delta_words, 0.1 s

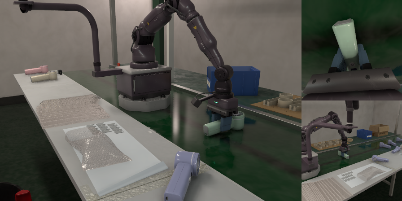R 237 350 917, 0 100 0, -49 0 87, 30. Camera 1114, -1 27 96, 100 2 0

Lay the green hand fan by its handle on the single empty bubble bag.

R left 6 up 26 near 2 cw 2 close 30
